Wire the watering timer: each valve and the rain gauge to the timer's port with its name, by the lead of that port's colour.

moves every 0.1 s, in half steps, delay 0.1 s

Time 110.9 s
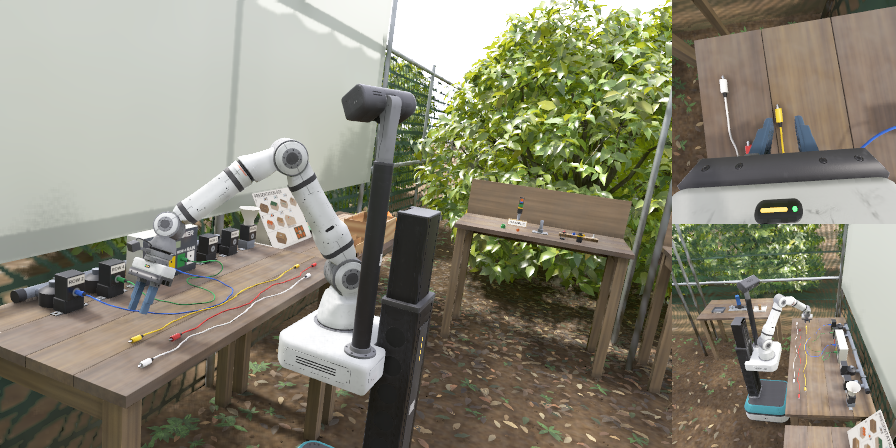C512 R388635555481591462410500544030e470527603

R506514498
hold
hold
hold
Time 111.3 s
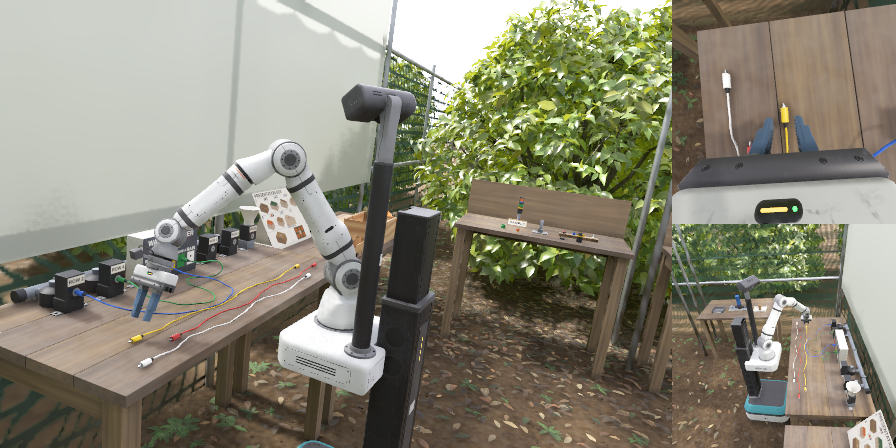C512 R389638555482591462410500543030e470528603

R497510497
R496522495
R495542491
R495554491
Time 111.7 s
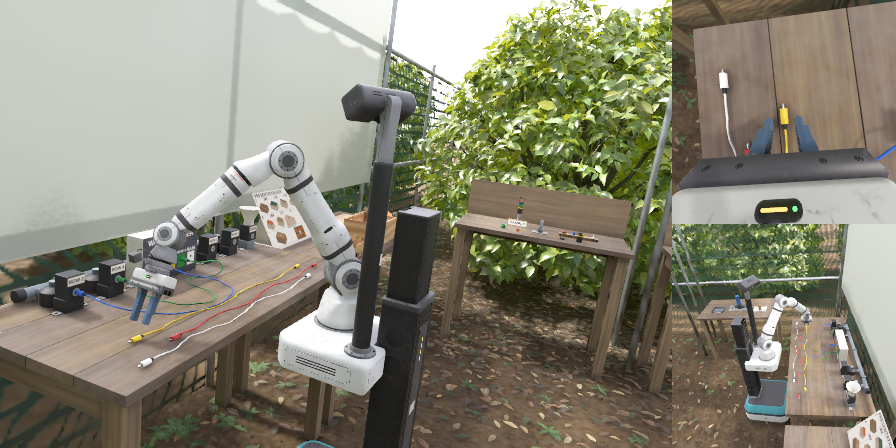C512 R388642554482591462410500543030e467530601

R498554492
R497544497
R499526498
R500512500
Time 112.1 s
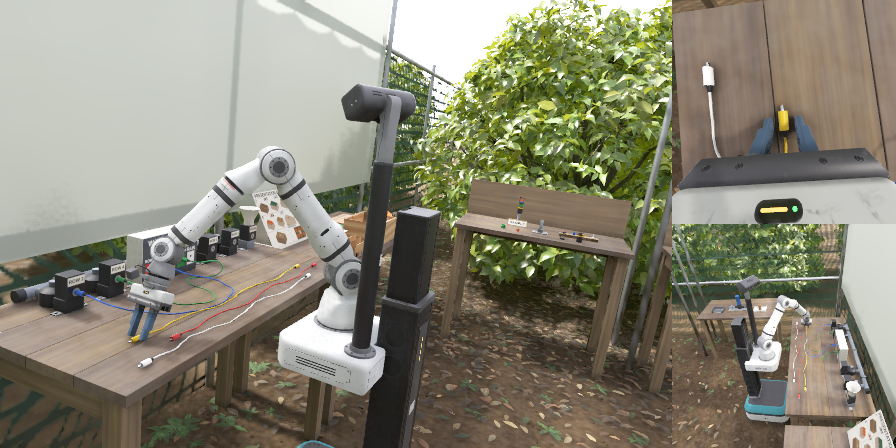C512 R388652553482591462410500543030e462534599

hold
hold
R500504500500500500470
hold
hold
